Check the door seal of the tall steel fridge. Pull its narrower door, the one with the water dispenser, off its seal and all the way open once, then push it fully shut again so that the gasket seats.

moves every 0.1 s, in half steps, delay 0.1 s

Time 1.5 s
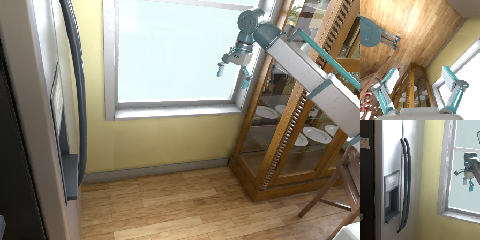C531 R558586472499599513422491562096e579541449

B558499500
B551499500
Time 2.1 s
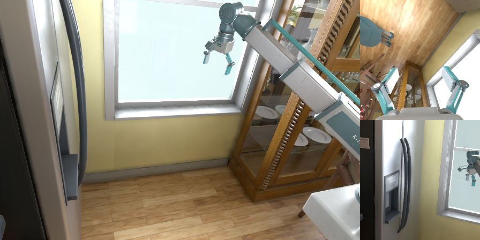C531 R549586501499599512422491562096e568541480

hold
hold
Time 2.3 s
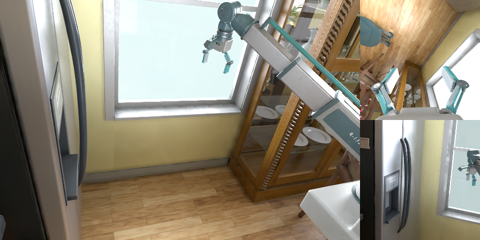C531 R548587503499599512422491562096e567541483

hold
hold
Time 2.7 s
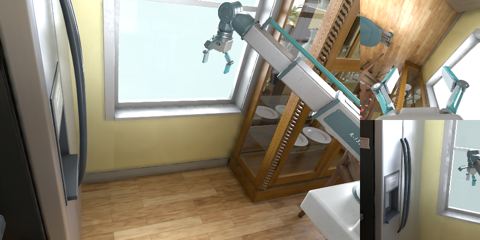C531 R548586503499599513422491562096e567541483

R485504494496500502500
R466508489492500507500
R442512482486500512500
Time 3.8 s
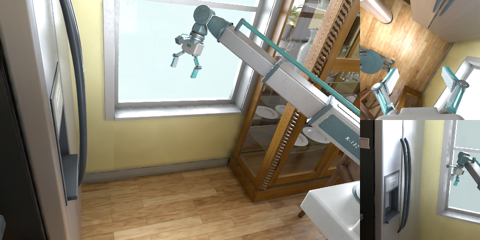C531 R511593493475595482425493566096e545548490

R343526456461502533460
R345528455459504534500
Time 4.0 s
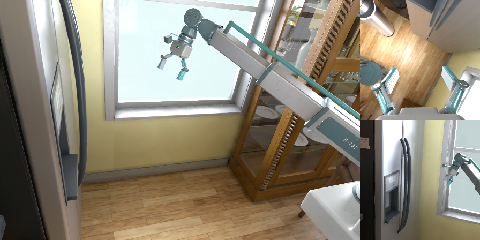C531 R498596489467590472426494567096e537553493

R349528453459504534460
R357528451460504531467
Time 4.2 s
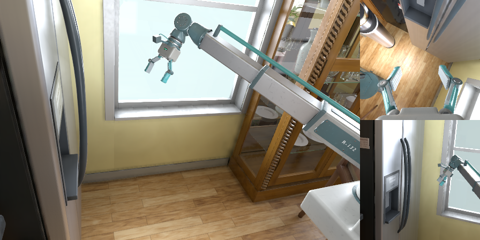C531 R485598485459583462427495569078e529558495

R367528450462502530500
R386524451465502528500
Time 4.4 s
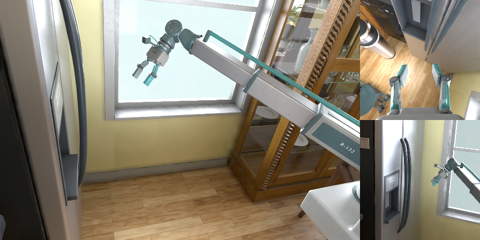C531 R472601481451573453428497570056e521565496

R405522456471502525500
R427518463477502520500
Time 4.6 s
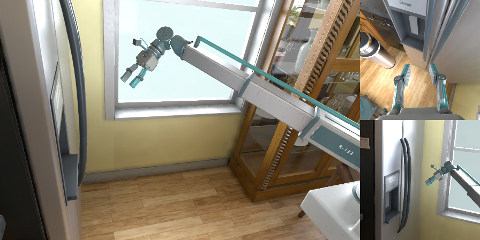C531 R461603477445563446429499570045e514572496

R445512471483502514500
R468508483489502508500
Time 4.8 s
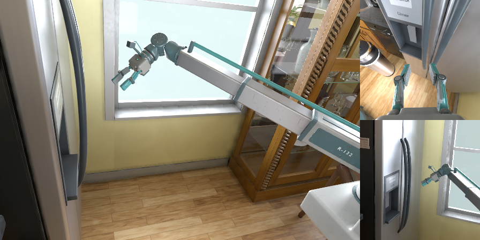C531 R454605473441555441429499571045e509578495

hold
hold
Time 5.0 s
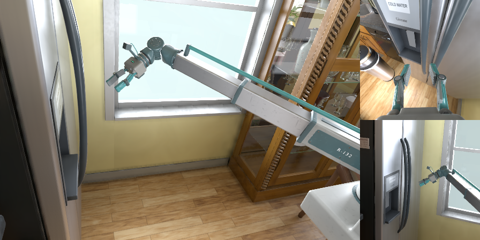C531 R450606471439551440430500571045e507581494

hold
R485506494
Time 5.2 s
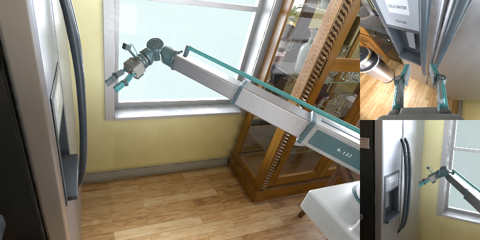C531 R450606471438550439430500571045e507581494

R467512486
R446518473501500502500
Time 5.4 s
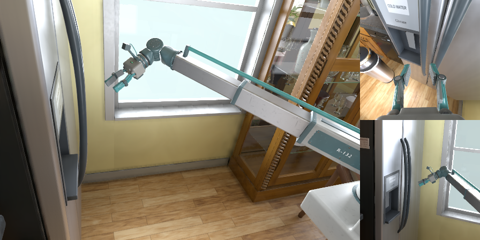C531 R449606471438550439430500571045e507581494

R432524460
R427528446
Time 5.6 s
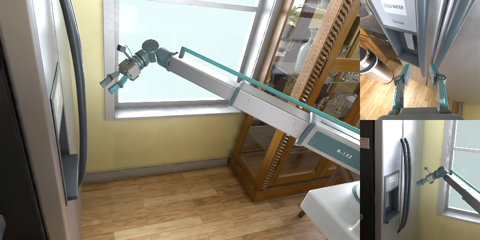C531 R444608469438550439430500571045e503582493

R426530440
R431528437
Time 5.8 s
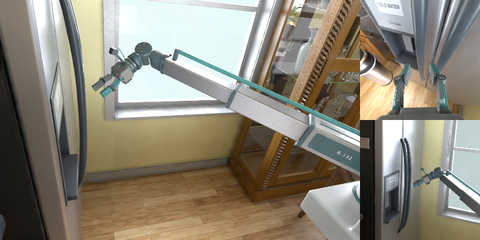C531 R438610464438550439430499571045e497585489

R438524441
R449522448
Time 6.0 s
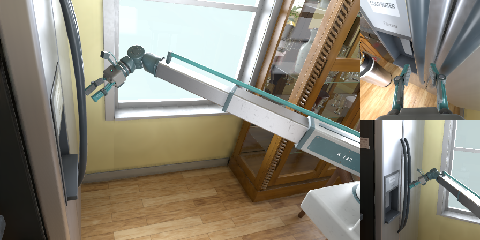C531 R432613459438550440430499571045e491587484

R459518459
R469514469
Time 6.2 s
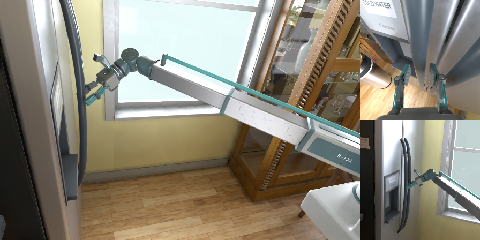C531 R427614454438550440430499571045e486588480

R478508476500500500460
R485506485500500500460
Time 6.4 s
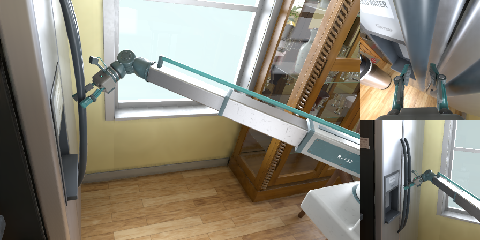C531 R425616451438550440430500571045e484590477

R492502493500500500460
R497502499500500500460
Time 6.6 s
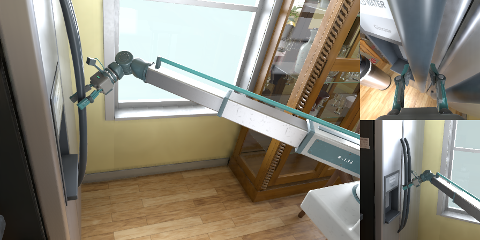C531 R423616450438550440430500571039e482590476

R500500500500500500466
hold
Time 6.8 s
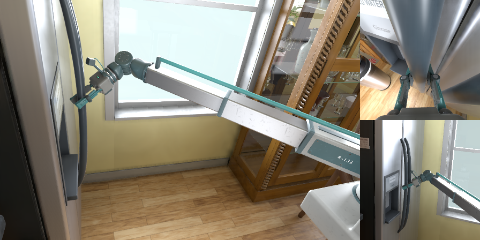C531 R423616450438550440430500571026e482590476

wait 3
R506500499500502500500
R515500499500506500500
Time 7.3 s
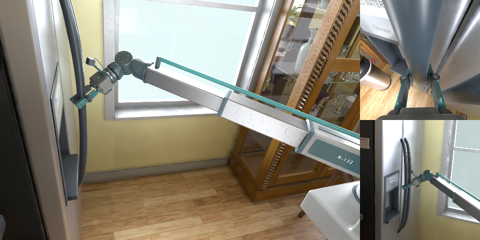C531 R423616450438550439430500571026e482590476

R524500498500510500500
R538500498500514500500
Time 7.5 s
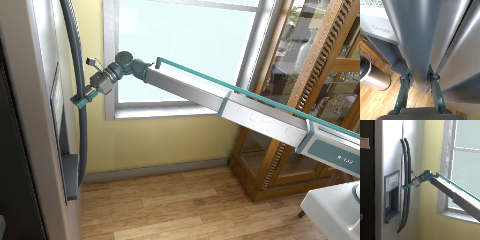C531 R423616450437550440431500572026e482590476

R550500495501516502500
R567500493502520499500
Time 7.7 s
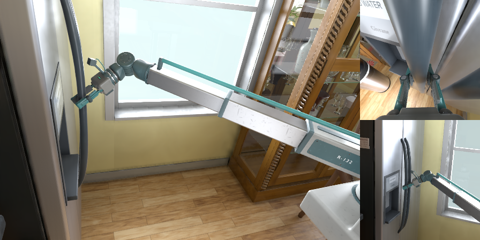C531 R424616450435550443434500575026e484590475

R578500489502526499500
R578500484502530499500
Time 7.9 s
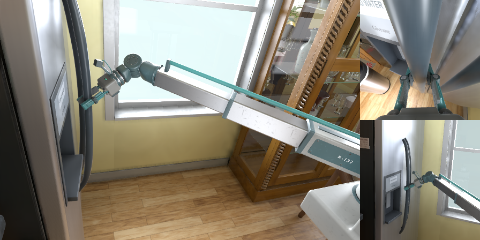C531 R431616450431550447439500580026e491591472

R582500480501534502500
R592500472501538502500
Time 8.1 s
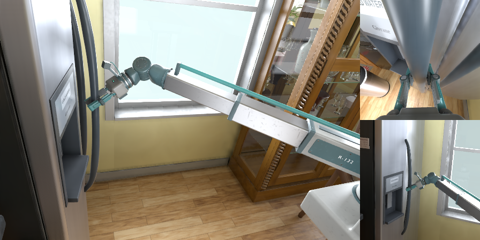C531 R437616449426550454447500585026e500591468

R596500463501542502500
R597500456502544499500
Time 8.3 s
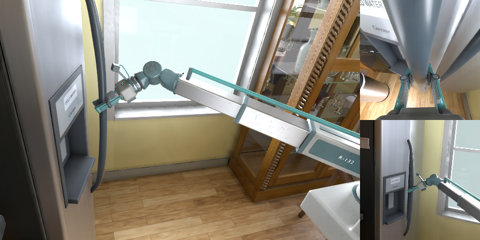C531 R445616447421550464458500591026e510591461

R595500448502544499500
R592500443502544499500
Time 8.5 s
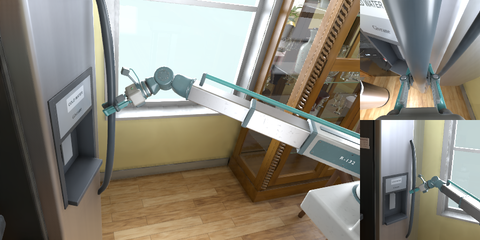C531 R453616443417550475471500596026e521591453

R588500436500544500500
R582500430501544502500
